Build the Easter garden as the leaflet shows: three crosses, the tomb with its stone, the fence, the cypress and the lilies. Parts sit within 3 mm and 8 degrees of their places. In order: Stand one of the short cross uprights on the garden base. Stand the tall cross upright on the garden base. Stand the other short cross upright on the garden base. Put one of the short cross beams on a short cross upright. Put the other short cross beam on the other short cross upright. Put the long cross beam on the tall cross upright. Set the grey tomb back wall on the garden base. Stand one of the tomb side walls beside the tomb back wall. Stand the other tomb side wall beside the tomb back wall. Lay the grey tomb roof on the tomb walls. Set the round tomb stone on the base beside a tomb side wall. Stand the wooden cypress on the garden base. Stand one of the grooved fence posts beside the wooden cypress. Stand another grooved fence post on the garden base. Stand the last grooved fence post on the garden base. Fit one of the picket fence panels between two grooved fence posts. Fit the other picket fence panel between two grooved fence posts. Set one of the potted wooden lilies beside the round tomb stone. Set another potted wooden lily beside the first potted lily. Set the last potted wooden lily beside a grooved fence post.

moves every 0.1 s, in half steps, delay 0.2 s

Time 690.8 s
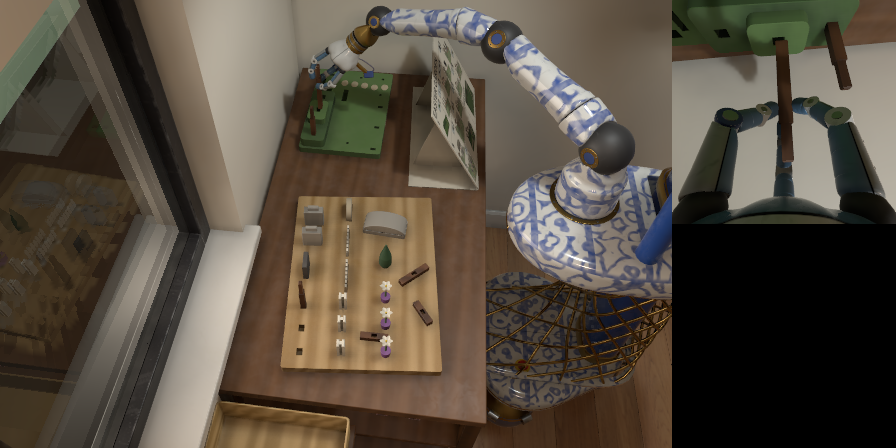C552 R479777593432573503451458423017t500485646i517508648m486508646e590719549

R493504499504500498500
R493506499504500498500
R493506499504500498500
R493504499504500498500
R496506500
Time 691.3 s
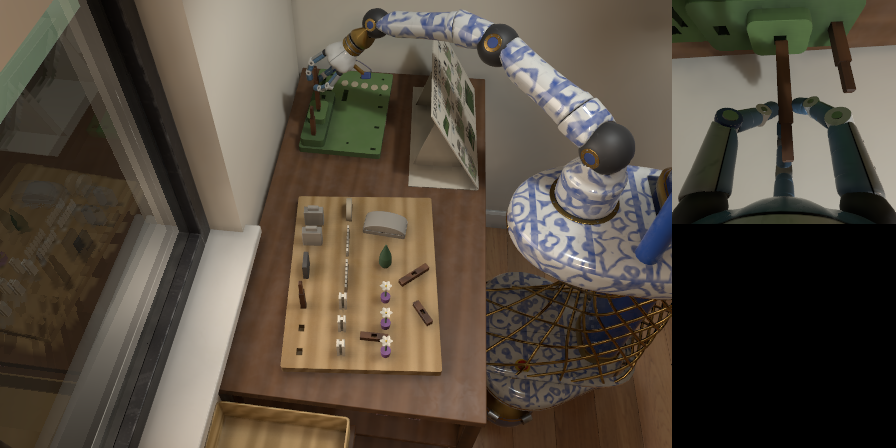C552 R477779593433574505451461422017t500485646i517508648m486508646e588720547

R500508500
R500510500
R500510500
R500512500
R500510500
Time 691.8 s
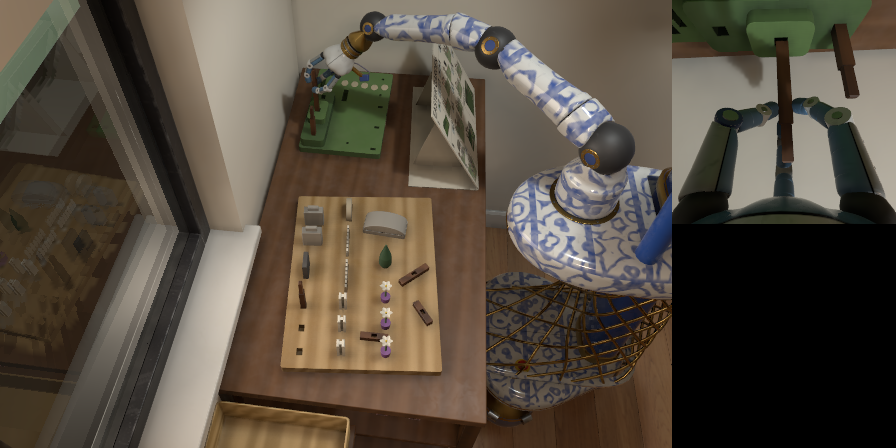C552 R476780593433574506451463421017t500486646i517508647m486508646e587721547

R502510499
R500512500
R500512500
R500512500
R500510500
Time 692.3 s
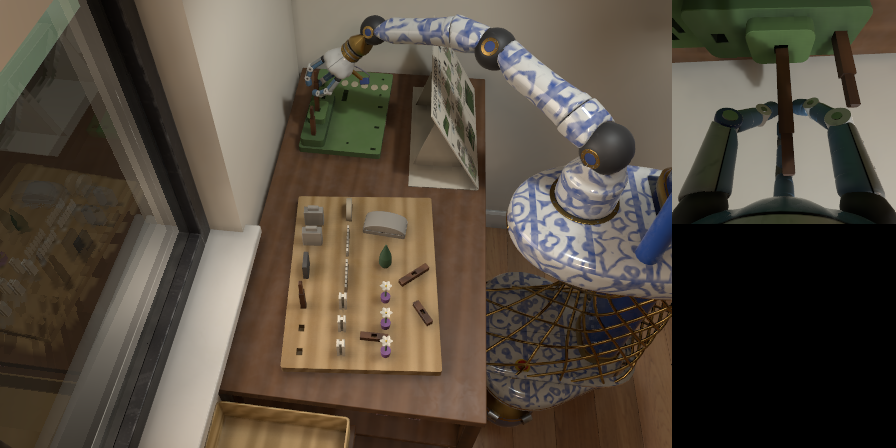C552 R477783593433574506451463421016t500485646i516509647m486508646e587722547

hold
hold
hold
R502492499
R506484499
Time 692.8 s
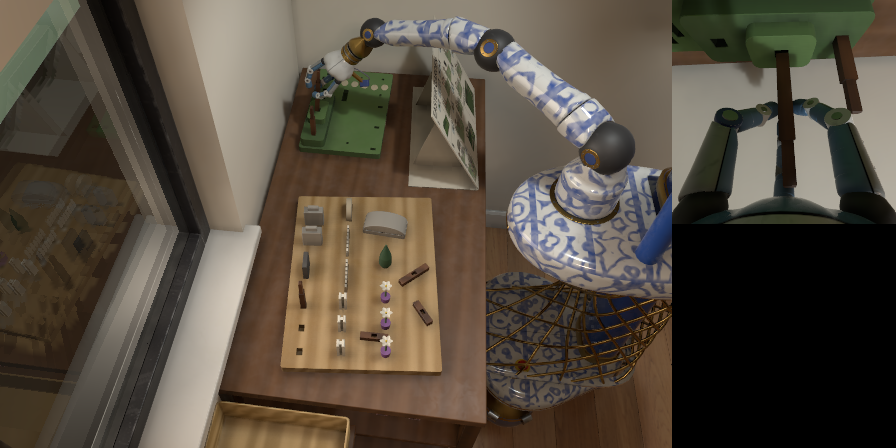C552 R477785592433574506451463421016t500486646i516509647m486508646e587723547

R513484499
R514488498501498502500
R511494500
hold
hold
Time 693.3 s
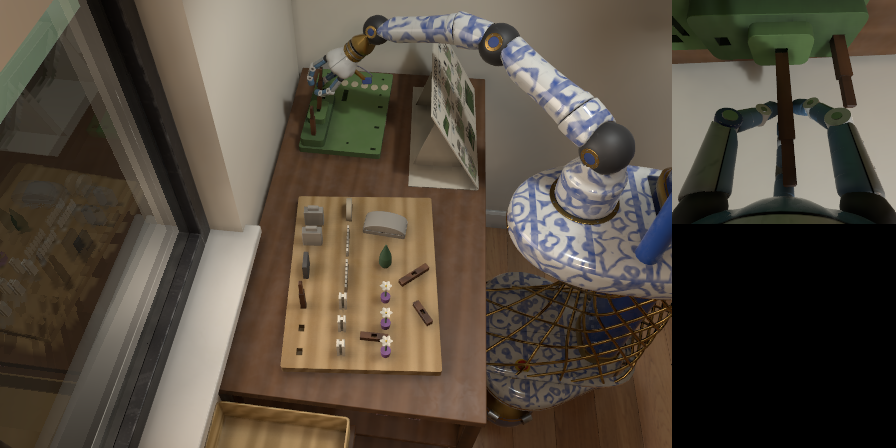C552 R479782592433574506451463421016t500485646i516508647m486508646e590719548

hold
R500498500
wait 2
R499500498499500498500
R497500499498496496500
R494504501500490496500
R492506501500486496500
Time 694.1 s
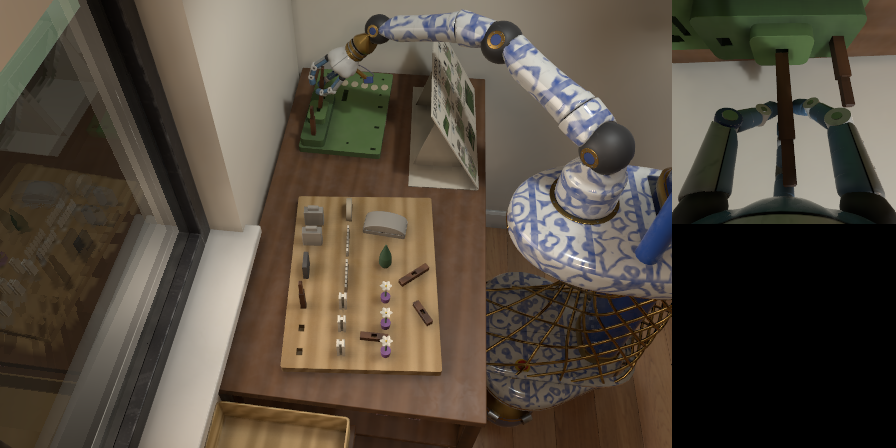C552 R479782592433574506451463421016t500485646i516508647m486508646e590719548

R494506501500486496500
R496506500498490496500
R496506502499494498500
R498508501499496498500
R500508500
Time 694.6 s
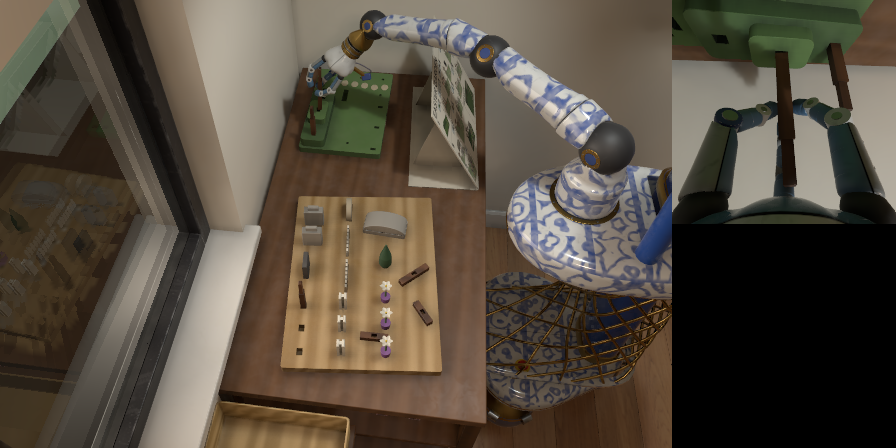C552 R478783592436577499458464417016t500485646i516508647m486508646e584728546

R499510498
R500510500
R500514500
R498512501
R498510501t500498502
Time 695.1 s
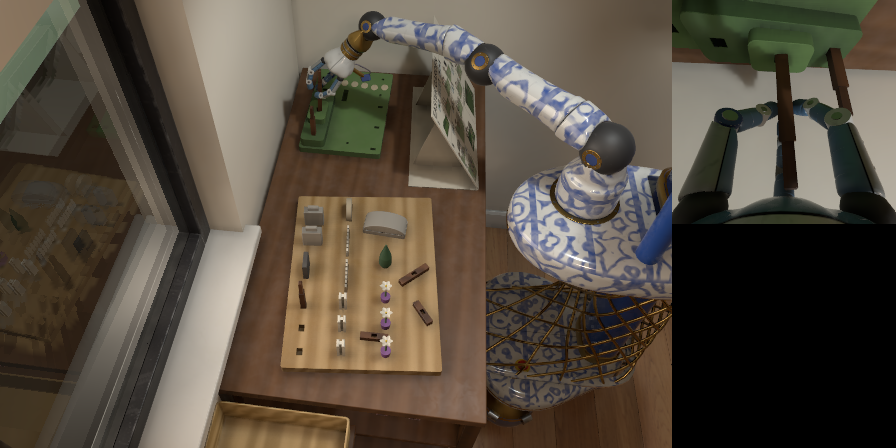C552 R478786592437577498459464416016t500485646i516509647m486508646e582732545

R499510498t500497502
R500508500
hold
hold
R500500500
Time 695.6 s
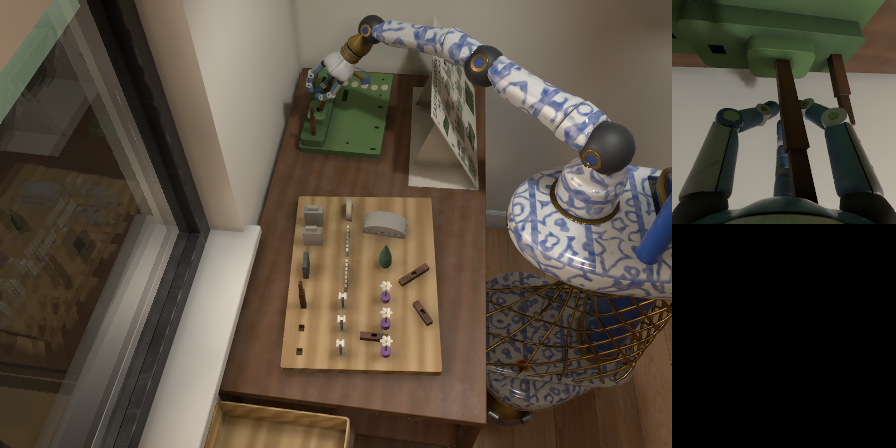C552 R478788592437577498459464416013t500485647i512504645m486508646e582733545

hold
hold
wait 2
Rt500495500i503505501m496503500
Rt500489500i507507501m492504500
Ri507507501m492505500
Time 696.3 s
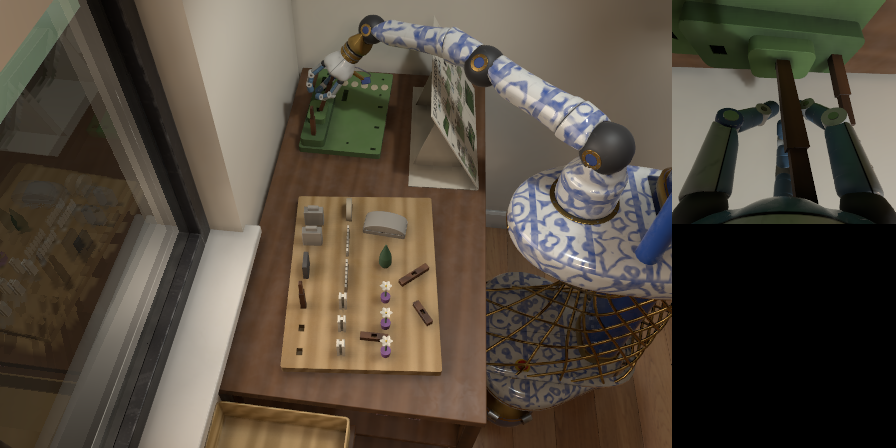C552 R478788592437578498459464416014t500485647i512504645m486508646e582733545

Ri508505501m494503500
hold
hold
hold
hold
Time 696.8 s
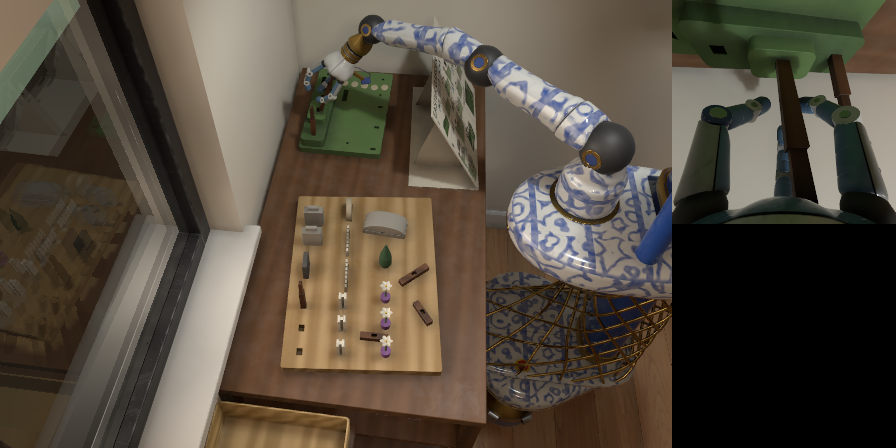C552 R478788592437578498459464416036t500474647i522513647m477513646e582733545

hold
R497502499
R498502494 B500498500
R498502490 B500495500
R497502488 B500493500
R495500483 B500491500
R496502476 B500489500
R496502476 B500487500
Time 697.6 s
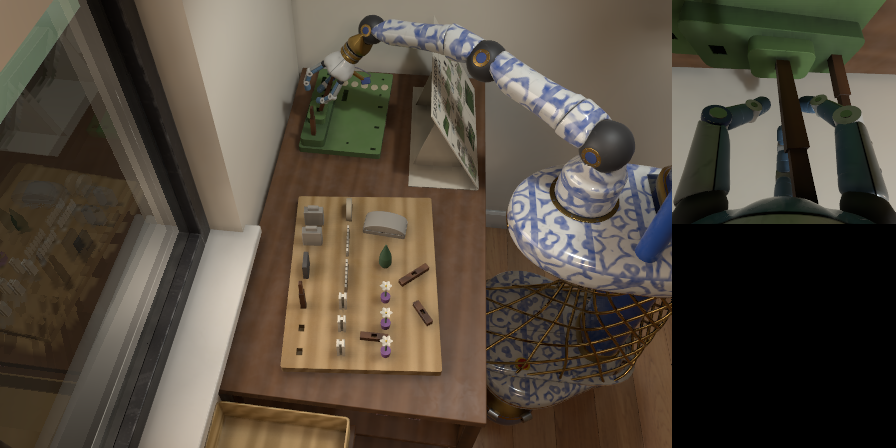C552 R478788592437577498459464416036t500474647i523513647m477513646e584730547

R495502474 B500486500
R494500470 B500485500
R495502467 B499484500
R496502469 B499484500
R496500469 B500484500
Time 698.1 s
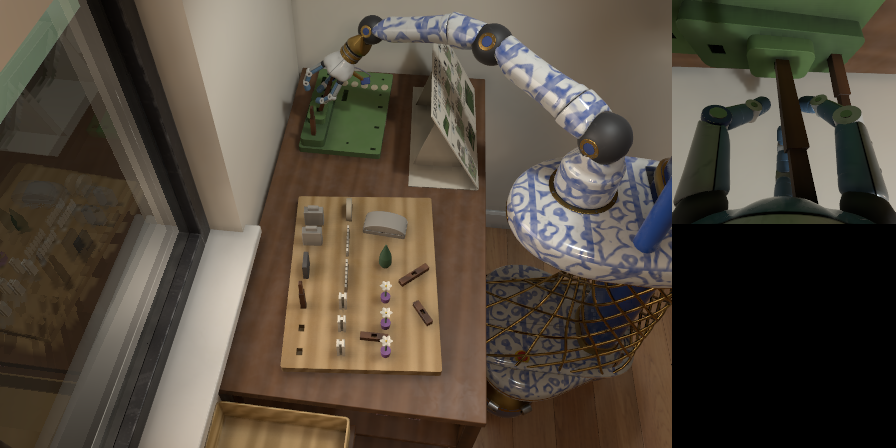C552 R477788592437578498459464416036t500474647i523513647m477513646e587723555

R492500471 B500485500
R493502473 B500486500
R496500476 B500487499
R495502478 B500489499
R497502482 B500491500
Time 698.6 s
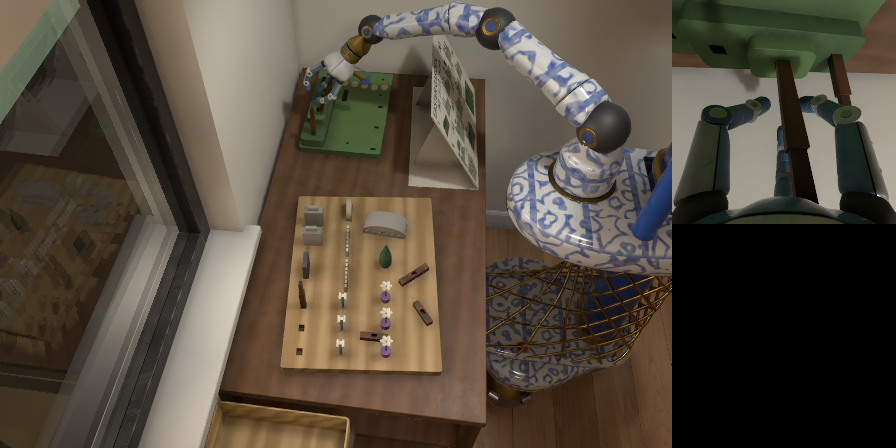C552 R478788592437577498459464416036t500474647i523513647m477513646e589718562

R497500484 B500493500
B500495500
R498502496
hold
hold
